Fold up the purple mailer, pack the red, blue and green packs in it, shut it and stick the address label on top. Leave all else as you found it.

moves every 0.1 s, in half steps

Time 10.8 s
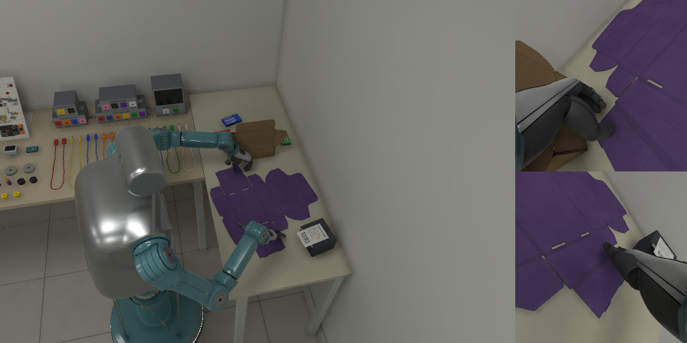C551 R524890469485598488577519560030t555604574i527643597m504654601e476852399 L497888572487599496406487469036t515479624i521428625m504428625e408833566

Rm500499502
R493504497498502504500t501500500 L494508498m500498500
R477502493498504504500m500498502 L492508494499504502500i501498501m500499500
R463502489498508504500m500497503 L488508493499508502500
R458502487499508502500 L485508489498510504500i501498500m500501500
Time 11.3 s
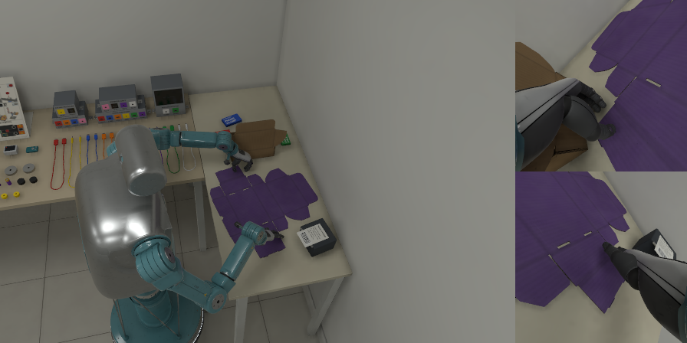C551 R520890468485598489579519558031t556604574i527643597m504655600e473854398 L497888572488599497405488472038t515479624i521426626m504426625e407833566

R458502487497508501500 L485508489498510504500
R456500486497508503500m501497504 L485508489498510504500i500501500
R455500488498510504500m501496505 L484508491498510504500
R455502488499510502500 L484506491500510504500
R457502489499508502500 L484506491500508504500i500503499
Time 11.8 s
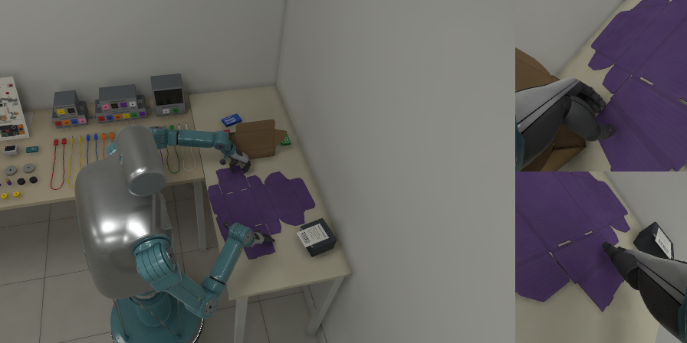C551 R509890465484598490584519552030t556604574i527643597m505655601e466858394 L494888570488599497403487480039t515479624i521424626m504427625e404832567

R457500489499508502500 L484506491501508503500i500504499
R457500489498508504500m500496504 L484506491499510502500
R455502488497508503500 L486504492499510502500
R457502489497508501500m500496504 L486504492499510502500i501502500
R457500489499510502500 L488504493499508502500
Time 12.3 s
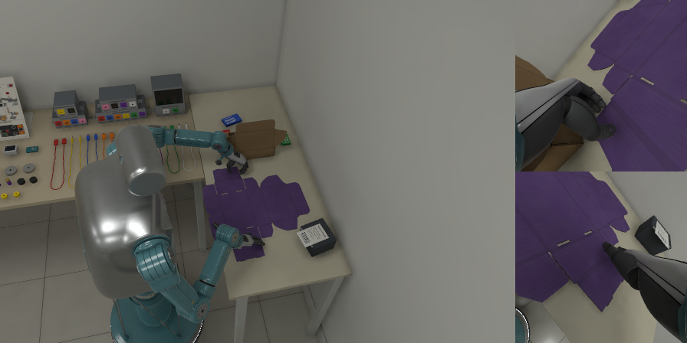C551 R499890462484598491587519545030t556604574i527643597m505653602e458860391 L491888568487599498402487487037t515479624i521427625m504427625e401832568

R465494490 L492496492499506502500
R486484492499504502500 L500480496499504502500
R499482491503494497500 L509466489500512500500
R496492488516480487500m500501499 L514464467502528496500i499499500
R482508482529468477500m500503497 L514470445500542494500
